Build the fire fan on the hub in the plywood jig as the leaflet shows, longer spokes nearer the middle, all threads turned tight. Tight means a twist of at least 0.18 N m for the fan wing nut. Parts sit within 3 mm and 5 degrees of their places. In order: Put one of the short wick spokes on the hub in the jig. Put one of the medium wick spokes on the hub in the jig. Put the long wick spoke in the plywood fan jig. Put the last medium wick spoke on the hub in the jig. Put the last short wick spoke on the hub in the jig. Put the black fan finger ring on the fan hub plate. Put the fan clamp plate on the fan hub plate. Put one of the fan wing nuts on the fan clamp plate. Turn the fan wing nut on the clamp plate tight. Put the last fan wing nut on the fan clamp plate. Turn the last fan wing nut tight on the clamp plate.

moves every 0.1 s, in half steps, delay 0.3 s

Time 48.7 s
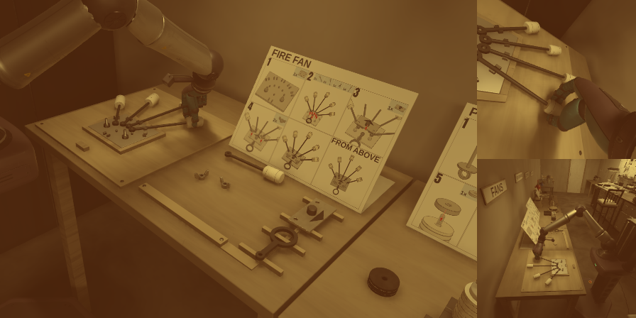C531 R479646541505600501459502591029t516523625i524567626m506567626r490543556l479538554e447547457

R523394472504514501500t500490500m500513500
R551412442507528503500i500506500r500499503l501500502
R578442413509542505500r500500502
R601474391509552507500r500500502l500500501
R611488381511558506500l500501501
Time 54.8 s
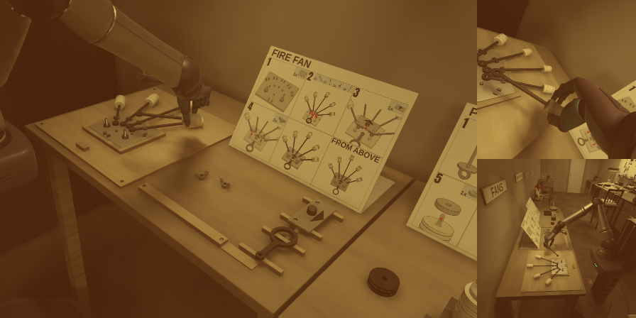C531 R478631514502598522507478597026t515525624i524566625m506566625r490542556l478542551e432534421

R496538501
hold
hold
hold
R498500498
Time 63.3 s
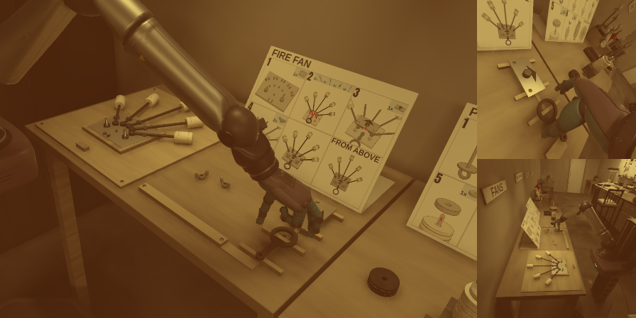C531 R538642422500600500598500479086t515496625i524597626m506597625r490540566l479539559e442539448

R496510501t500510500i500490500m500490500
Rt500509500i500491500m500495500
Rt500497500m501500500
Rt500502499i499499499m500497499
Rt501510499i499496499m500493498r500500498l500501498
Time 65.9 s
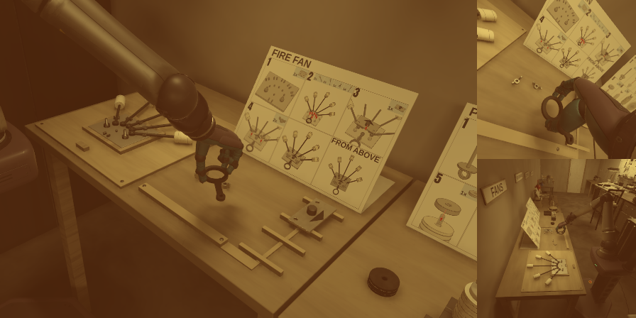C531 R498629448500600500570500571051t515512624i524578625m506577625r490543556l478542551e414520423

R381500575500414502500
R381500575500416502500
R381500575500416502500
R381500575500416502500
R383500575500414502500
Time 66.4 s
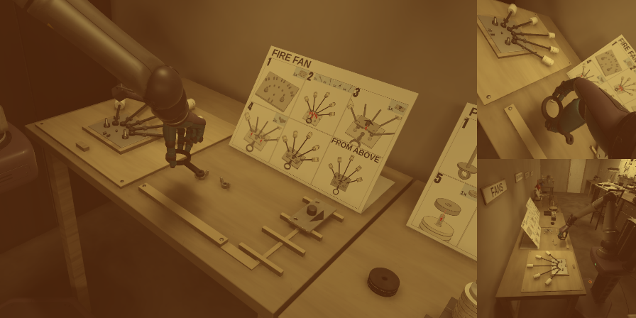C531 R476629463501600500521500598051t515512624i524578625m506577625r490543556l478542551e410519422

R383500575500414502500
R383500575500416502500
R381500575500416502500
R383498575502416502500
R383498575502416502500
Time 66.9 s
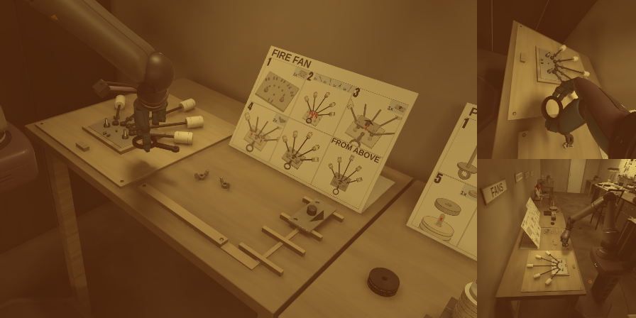C531 R455629478500600500465500594051t515512624i524578625m506577625r490543556l478542551e410518426

R385498575500416500500
R385500573500418500500
R390510568500422500500
R403522559500430502500
R429546545500450502500
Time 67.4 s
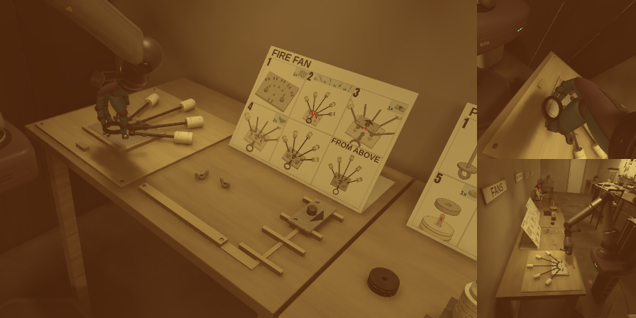C531 R433629494499600500421499561051t515512624i524578625m506577625r490543556l478542551e413518432

R456564528500470500500
R478568512500486500500
R490560504
R496540499
R498522498
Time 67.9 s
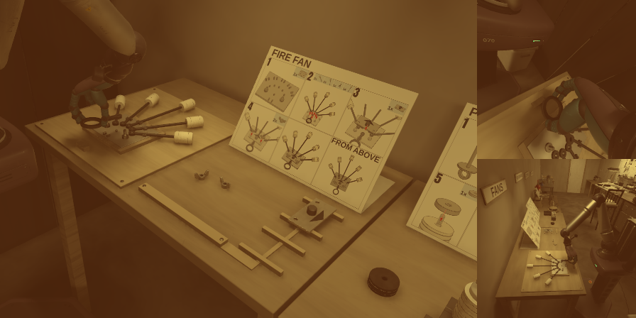C531 R416634505499600499403499523051t515512624i524578625m506577625r490543556l478542551e424522442

R498508498502500500500
hold
hold
hold
hold
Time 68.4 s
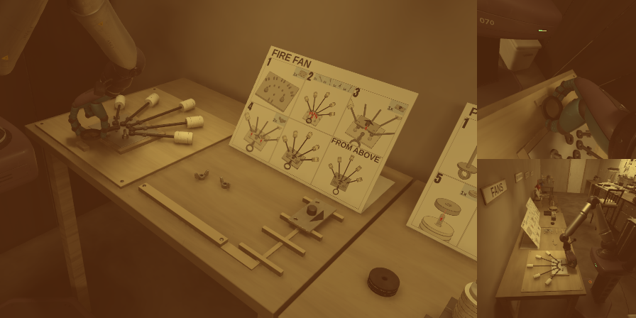C531 R415643506499600500402499521051t515512624i524578625m506577625r490543556l478542551e430527445

hold
R499500496
R501500496
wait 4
Rt501516498i499493500l501499502
hold
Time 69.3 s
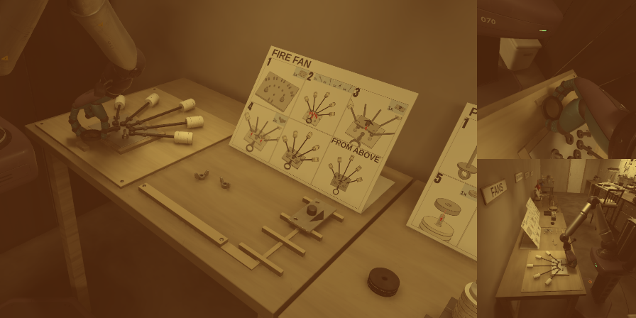C531 R415643505499600500402499520051t515512624i524578625m506577625r490543556l478542551e430527445

hold
Ri499493499l501499501
hold
Rl501499501
hold
hold
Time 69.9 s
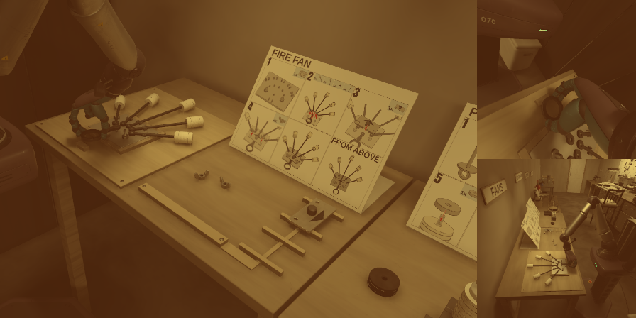C531 R415643505499600500402499520051t515512624i524578626m506577625r490543556l479540552e430527445

hold
R496500499502498500500
R496504499506494499500
R496506499
R498508498
R498510498
R498512498
R498510498
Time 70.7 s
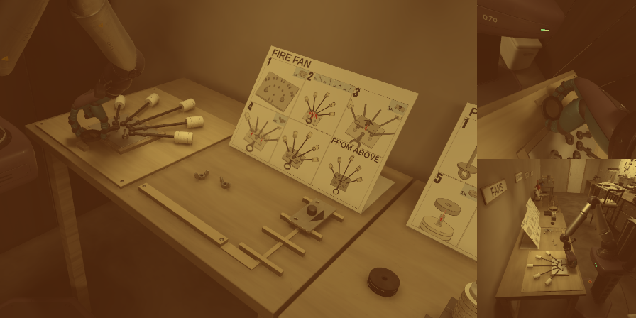C531 R415643505499600502402499519051t515512624i524578626m506577625r490543556l479540553e431528445

R500508500
hold
R500502500
hold
R498500498
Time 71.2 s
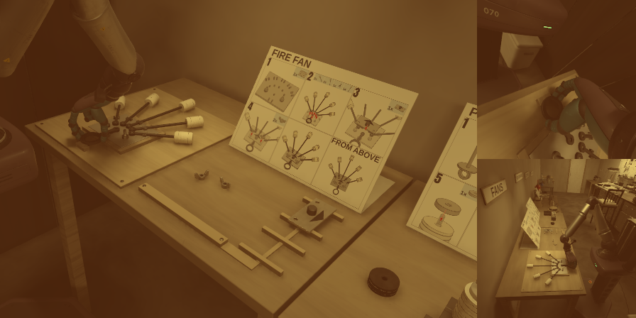C531 R415645505500600502402499518051t515512624i524578626m506577625r490543556l479540553e432529445

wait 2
Rt500508499i500497499m500495499l500499501
Rt500499500i500499500m500499500l500500501
Rt500498500i500502500m500502500l500501500
R498494498t500496500i500505500m500505500l500501500
R498472498t500494500i500510500m500511500r500499502l501500501
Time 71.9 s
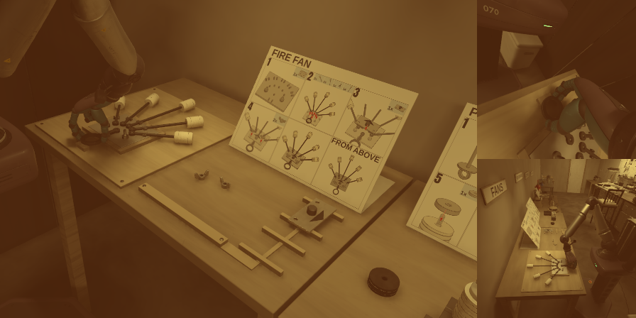C531 R415646505500600502402499518051t515511624i524578625m506577625r490543556l479539553e432529445

R502444498500502500500m500509500r500498506l501499504
R519412491500510500500t500498500i500505500m500505500r500499504e428446470
R541398481500522500500t500501500r500497504l500500503e414440458
R579418464500542500500r500498504l500500503
R613448448500562500500r500499504l500500502
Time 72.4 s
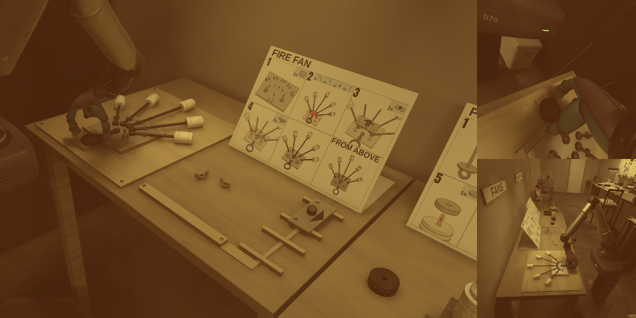C531 R415641505500600502402499518068t515504624i524587626m506587626r490542560l479539555e430527444

R641478437498576500500r500501503
R654492431498584500500r500500502l500500501
R658498430498586500500
R658498430500586500500r500500501
R658500430500586500500
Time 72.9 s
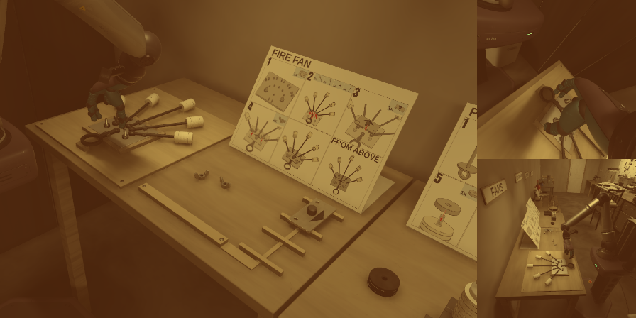C531 R433629498500600502413499549067t515506624i524588625m506588626r490540565l479539559e418520435

R658498430500586500500
R658500428498586500500
R658500428498586498500
R658500430498584498500
R658498430500584498500
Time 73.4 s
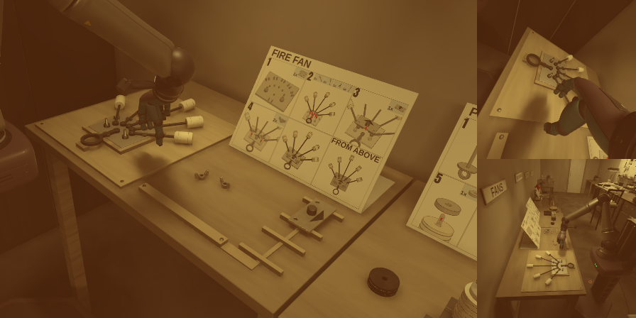C531 R463629484500600501454499589067t515506624i524588625m506588626r490540566l478539560e419522427

R657498432500586500500
R657498432500586500500
R657498432500586498500
R659498432500586498500
R659498432500586498500
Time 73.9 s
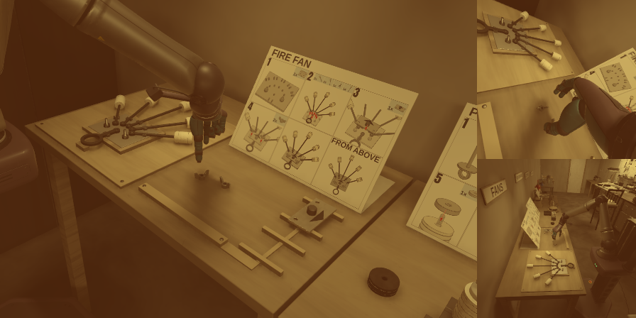C531 R493629470500600500509500600067t515506624i524588625m506588626r490540566l478539560e424527423

R657498434500586498500
R657498434500586498500
R655498437500584498500
R650498438500582498500
R638502444500576498500
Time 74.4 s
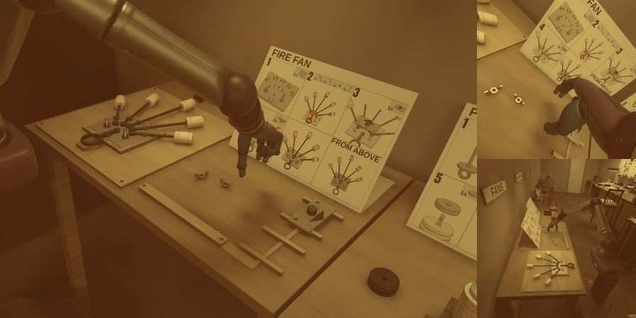C531 R524629456500600500561500579067t515506624i524588625m506588626r490540566l478539560e432533426

R612518456500562498500
R584536469500546498500
R550550483498528498500
R525552492
R508538499
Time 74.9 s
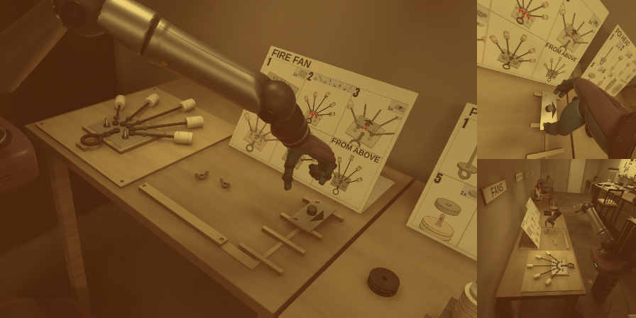C531 R550631444499600501592500539067t515506624i524588625m506588626r490540566l478539560e444544435

hold
R498508500
hold
R498500500
hold
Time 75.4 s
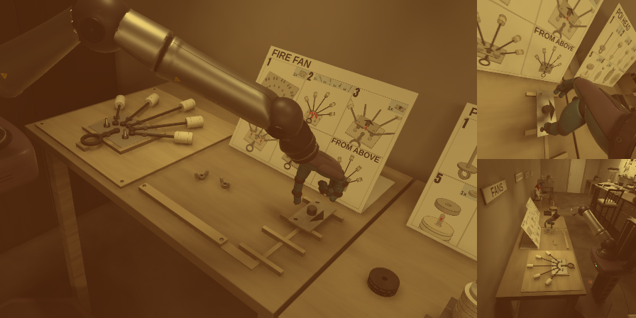C531 R555638442500600500595500531067t515506624i524588625m506588626r490540566l478539560e449551438

hold
hold
hold
hold
R496496501
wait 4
R498520500t500512500i500488500m500488500
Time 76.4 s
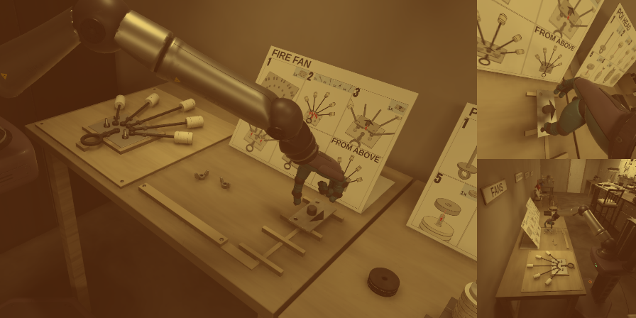C531 R555639443500600500595500531067t515506624i524588625m506588626r490540566l478539560e449551438

R498538500
R498546500t500511500i500489500m500488500
R498538500t500510500i500488500m500487500
Rt500509500i500488500m500487500
R496512501t500510500i500487500m500487500
Rt500510500i500494500m500494500
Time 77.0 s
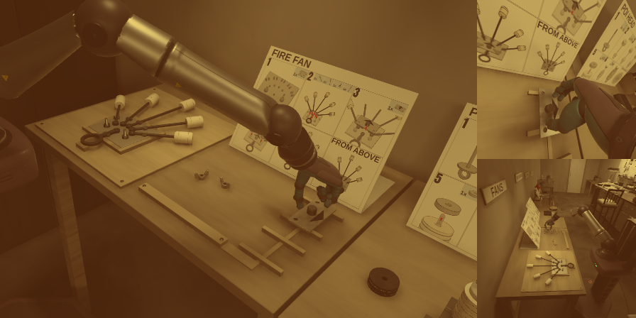C531 R555643443500600500595500531045t515517624i524576626m506576626r490540566l478539560e451553438

Rt500511500i500494500m500494500
Rt501501499i500498499m500498498
Rt501507497i499494498m500494497r500500498l501500498
Rt502513494i498492497m500491495r500500497
Rt501515495m500493497l501501497
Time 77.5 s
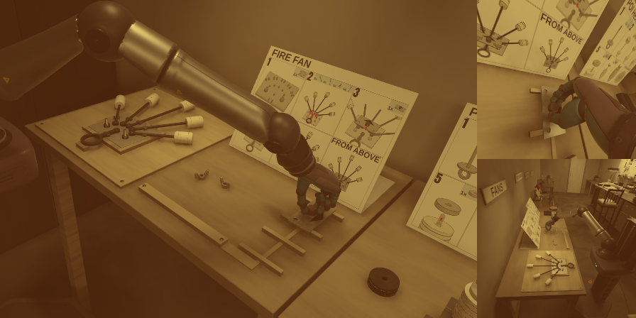C531 R555646443500600500595500531017t515530625i524562626m506562626r490540566l478539560e451555437

R498492500t501516495m500493497r500500497
R498470498t501517495i499491497m499491497r500500497l501500497
R496444501l500500498
R483412507500496500500r500500497l500500498
R463396521500488500500l500500498
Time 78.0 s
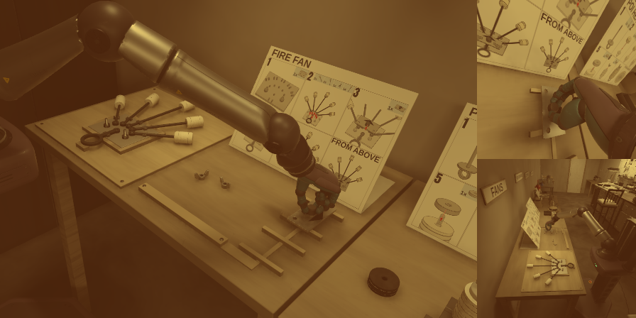C531 R555646443500600500595500531014t515531623i523560625m506559624r490540563l479540557e451555437

R430410541500476500500t501519494i498490497m500491496r500501497l500501498
R396440559500464500500t502521493i498489497m500490496l500501498
R373470575500456500500t502523492i497488496m500489495r500501498l500501498
R360486581500452500500t502522492
R357494586500450502500t501520493i498489496m500490495r499501499l500501499
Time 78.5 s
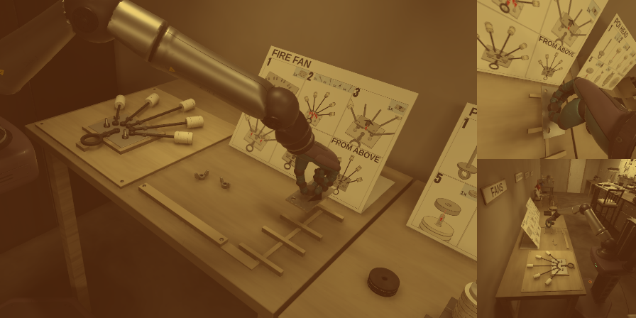C531 R551632445500600500593500536013t515531624i524560625m506559625r490540559l479540553e446545438

R355496586500448502500t501518494m500491496r499501499l500501499
R355498588500448502500i499490496
R353498586500448502500t501517494m499492496r500501499
R353498586500448500500t501516495i498492497
R355498586500448502500e448464495
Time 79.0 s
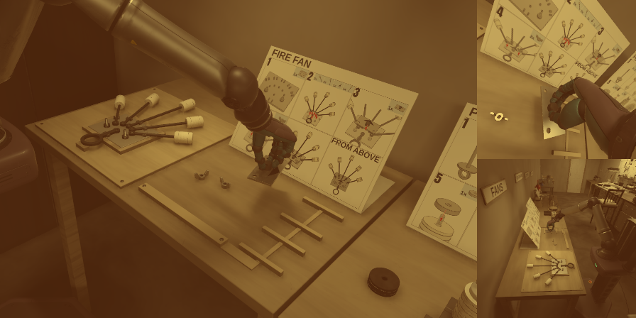C531 R527629461500600499579500562013t515531624i524560625m507559625r490542557l478542551e432531433

R355498586502448502500e453468498
R355498586500448502500i498491497r500501500
R354498584500450500500t501517494
R354498584500450500500
R354500584500450502500
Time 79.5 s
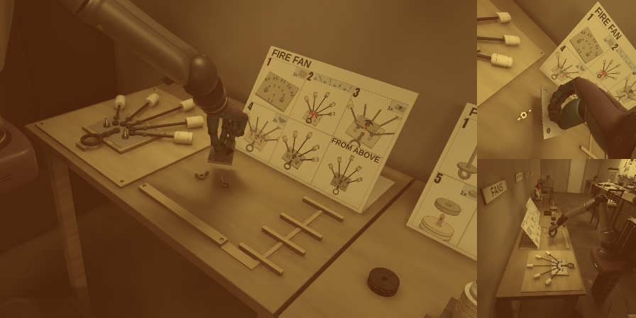C531 R500629478500600499553501585013t515531624i524560625m506559625r490542556l478542551e422523431

R356500584500448502500t501518494i498490497
R356500584500448502500m500491496
R354498584500448502500i498490496
R354498584500450500500
R356498584500450500500
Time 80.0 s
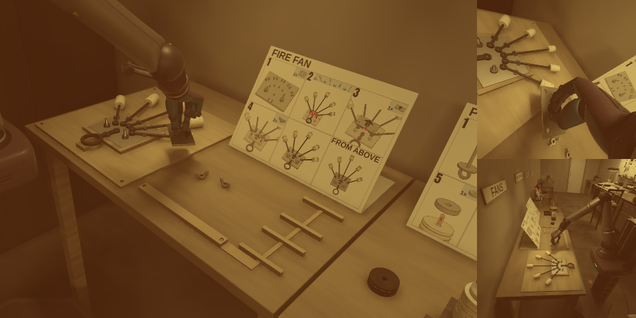C531 R473629495500600499522501597013t515531624i524560625m506559625r490543556l478542551e414518433

R365498578500452500500
R375500572500456502500
R393512561500462502500
R413524550500470502500
R443538532500480500500
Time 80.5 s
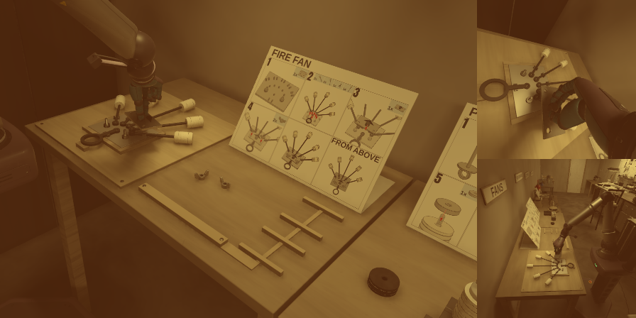C531 R446629512501600499489501599013t515531624i524560625m506559625r490543556l478542551e411516438

R467542518502488500500
R483532507
hold
hold
hold
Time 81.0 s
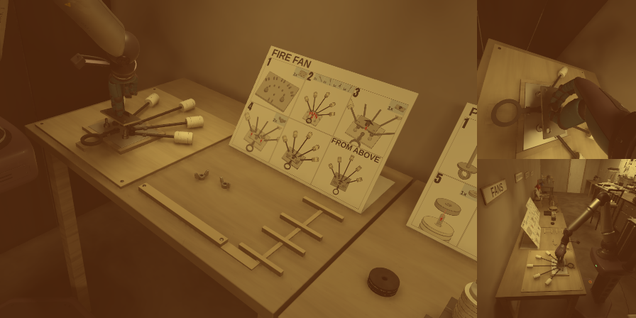C531 R430634521500600498470502595013t515531624i524560625m506559625r490543556l478542551e416518442

hold
hold
hold
hold
R502500498
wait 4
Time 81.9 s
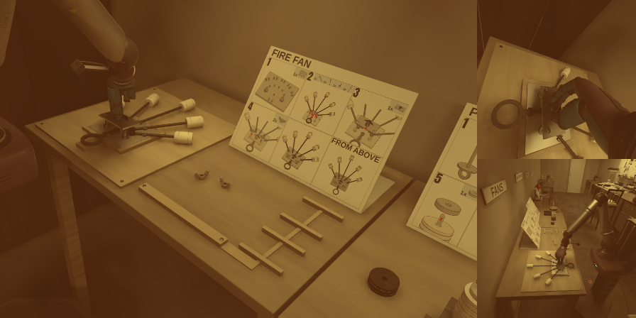C531 R429636522500600499469501595013t515531624i524560625m506559625r490543556l478542551e419519442

Rt501519494l501498502
hold
hold
Rl502498502
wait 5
R500500498502500500500
R500502498508502499500
R500506498510502496500
R500510498
R500512498
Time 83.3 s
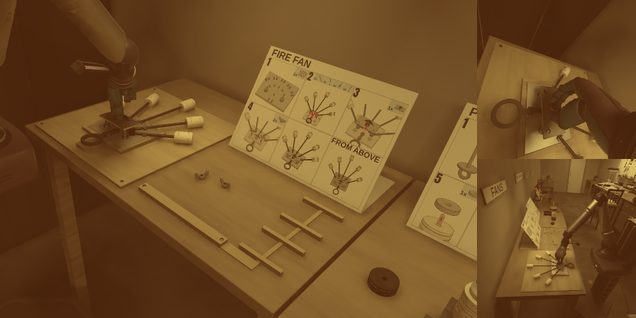C531 R430636522500600499469501595013t515531624i524560625m506559625r490543556l480538554e419519442

R498512498
R498512498
R498512498
R498514498
R498514498
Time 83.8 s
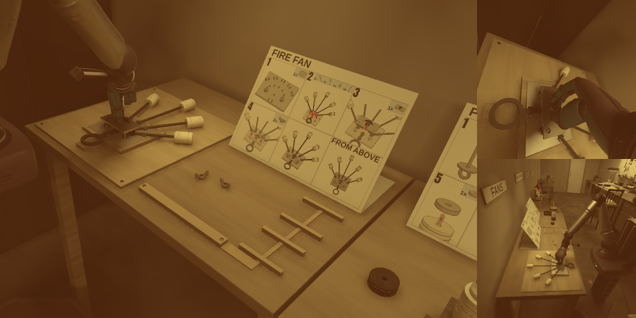C531 R430639522502600503470497595013t515531624i524560625m506559625r490543556l480538554e422522439

R500512498
R500510498
R500508498
hold
hold
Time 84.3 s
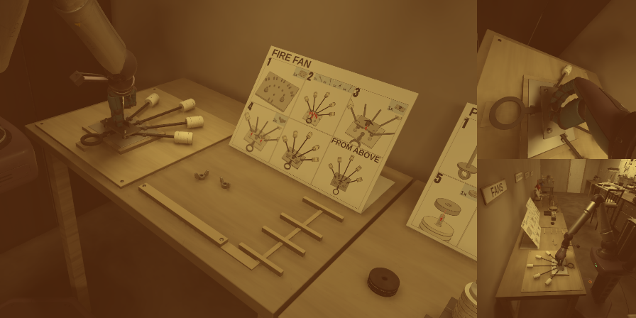C531 R430641522502600503470497595013t515531624i524560625m506559625r490543556l480538554e425524439

hold
Rt501514496i498493497m500493497l500500501
Rt500505499i499498499m500498499l500500501
Rt500499500i500501500m500501500l501500500
R498494498t500497500i500503500m500503500l501500500
R500472498t500495500i500505500m500505500
R505446495t500483500i501518500m500518500r500498503l500500503
R530426476500496500500i500518500m500520499r500499503
R559422455498494500500t501489500i500513500m500515500r500498506e435464479
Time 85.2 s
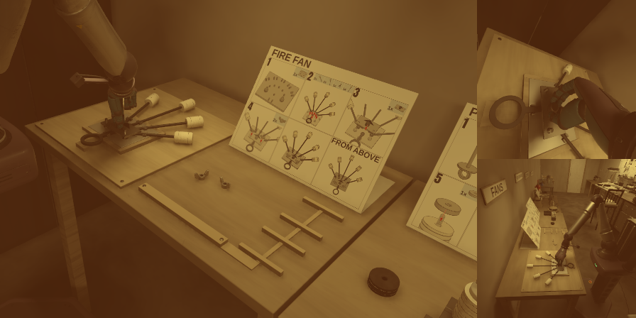C531 R430642522502600503470498595017t514529624i524562625m506561625r490543556l480538554e426524439

R596442431498490502500m500506500r500499503l500500502e465484472
R619466412498488502500
R635486401498486502500r500500502
R640494397498486500500l500501501
R642498394496486501500r500500502
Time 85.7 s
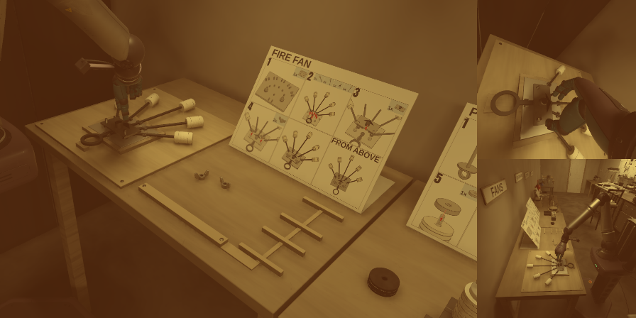C531 R437631517502600503467498594052t515513624i524580625m506581625r490541562l479538557e416518436

R642500394496486501500r500500502l500501501
R640500395496486501500
R640502397496486501500r500500502l500500501
R633508400496486501500r500499501
R620518410496488501500r500499501
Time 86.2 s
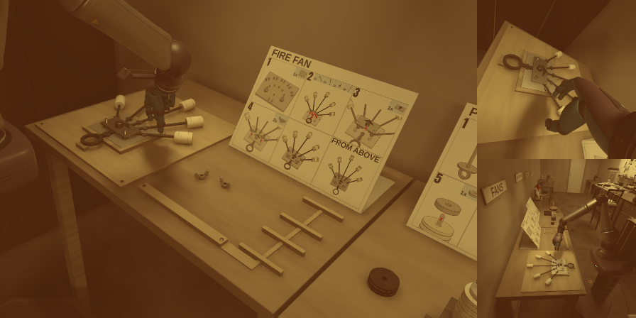C531 R463629497501600502459498591052t515513624i524580625m506581625r490541564l479539559e423524429

R590542432
R557564456498494498500
R526572477
R511564492
R502542498
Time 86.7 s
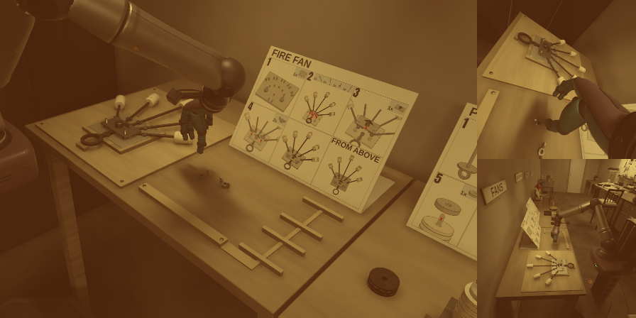C531 R488631479500600501451499587052t515513624i524580625m506581625r490540566l478539560e435537424

hold
R498508498
hold
hold
hold
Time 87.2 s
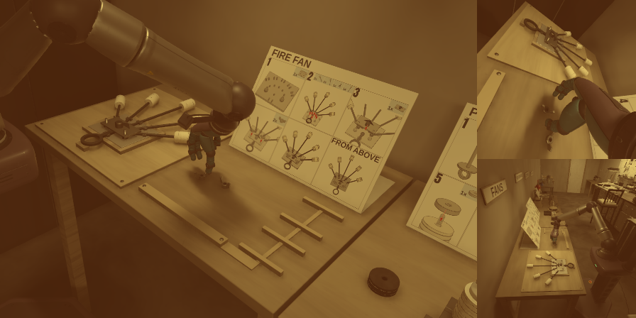C531 R491642476500600500450500586052t515513624i524580625m506581625r490540566l478539560e441544423

hold
hold
R496498501
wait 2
R496522501t500512500i499488500m500488500
R496542501
R496552501t500512500i500488500m500488500
R498542500t500510500i500489500m500488500
R498526500t500509500i500489500m500488500
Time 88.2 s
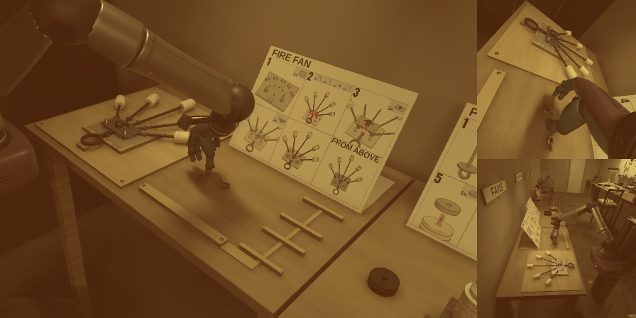C531 R491643476500600500450500586049t515515624i524578625m506579625r490540566l478539560e441544423

R498512500t500509500i500495500m500495500
Rt500503500i500495500m500495500
Rt500499500i500499500m500499500
Rt500507497i499495498m500494497r500500499l501500499
Rt502518493i498492496m499491495r500500497l501500497
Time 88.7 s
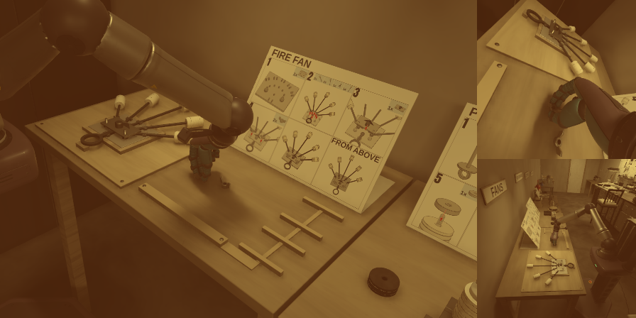C531 R491651476500600500450500586013t515532624i524560625m506560626r490540566l478539560e444548423

Rt502522491i498491496m499490495
Rt502521492i498491497r500500497
R498494498t502522491i498489496m500489495r500500497l501500497
R498474498t502520492i498488496
R496448501r500500497
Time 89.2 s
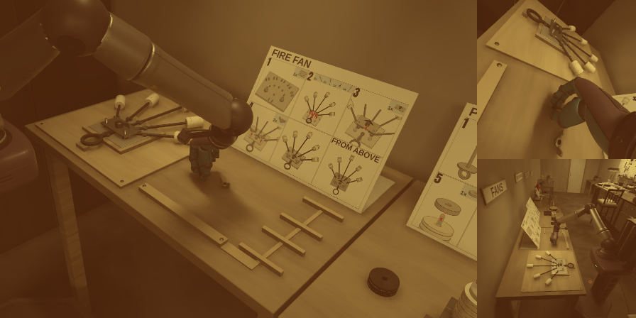C531 R491651476500600500450500586008t516534623i523558624m506558624r490540564l479539557e444548423

R494412503t502519493r500500497l500500498
R485388509500498500500t502518493i498490496m499489495
R458390526500492500500t502517495i498491497m499490496r500501498l500501498
R425410547500486500500t502515495i499492497m499491496r499501498
R394442569500482500500
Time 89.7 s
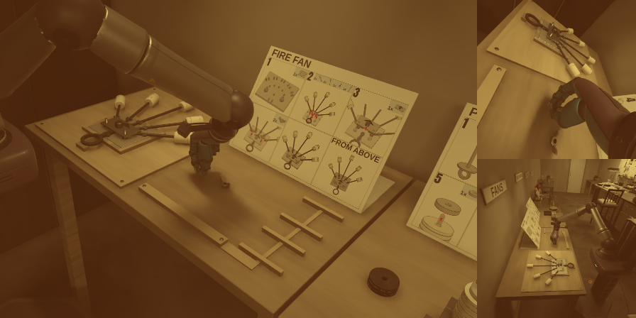C531 R491645476500600500450500586007t515535623i523558625m507558625r491540560l479539554e442545423

R376470582498478500500t502514495i499493497m500492496r499501499l500501499
R367488588498478502500t502512496i498494498m500493497
R365496588500476502500r500501499l500501499
R363498589500476502500r500502499l500501499
R363498589500476500500t502511497
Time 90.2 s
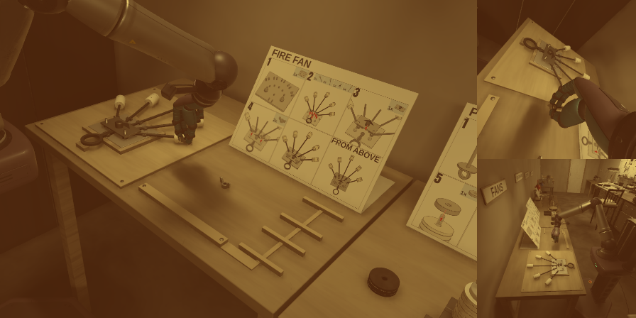C531 R478629485501600500443501582007t515535623i524557625m506558625r490541557l479540552e432532427

R363498589500476500500
R363498591500476500500
R363498589500476500500
R367498588500476500500
R372500583500478500500
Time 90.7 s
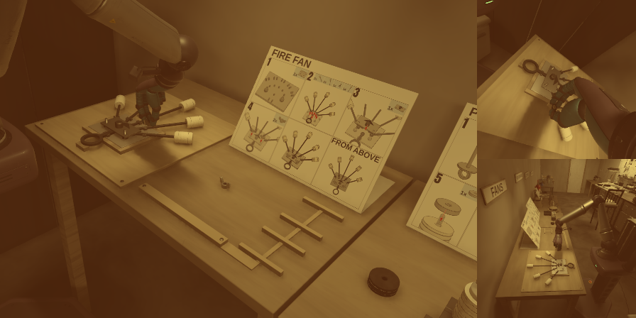C531 R453629503500600499431501572008t515534624i523558625m506558625r490543556l478541551e426526434

R385504575500480500500
R405520561500484500500t502511496i499495498m500494497
R427538545502486500500
R454548528
R474548515t502512496i499494498
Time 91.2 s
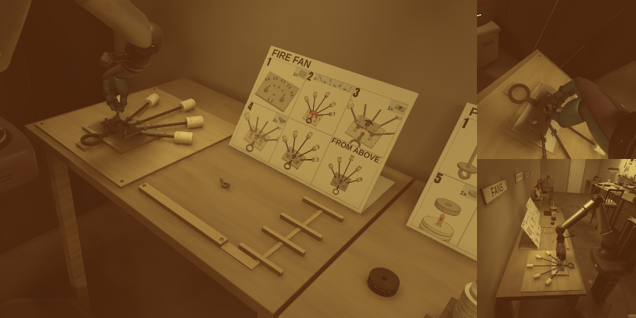C531 R429629521501600498420502560008t515534624i523557625m506557625r490543556l478541551e425523444

R489534504t502514496i499493498m500493497
Rt502515495
Ri499493497
R500502498500500500500t502514495
Rt502513496
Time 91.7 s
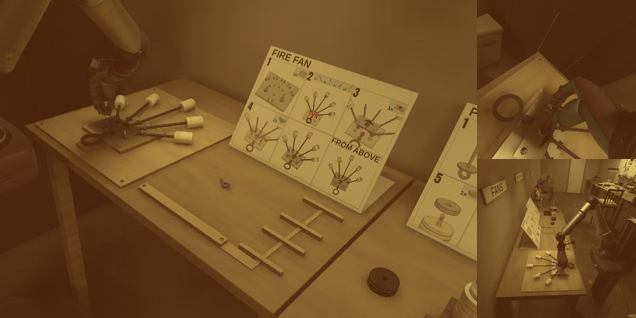C531 R419637527501600499417501555008t515534623i523558625m506557625r490543556l478541551e430527451

Ri498494498m499493497
hold
hold
R498498498t502512496
R498498498500502502500
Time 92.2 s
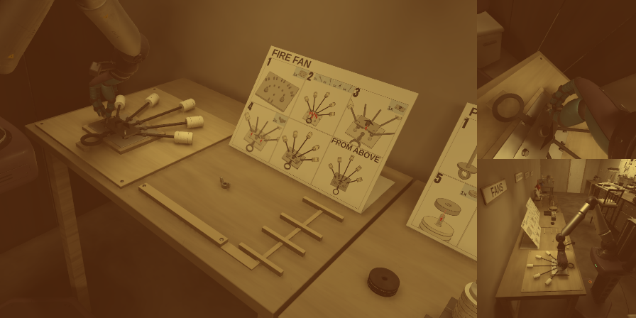C531 R419638527501600499417501555008t515534624i524557624m507558625r490543556l478541551e430527451

R500502498503518504500
R503504495505534507500
R503508495505534507500
R501510494
R500512498
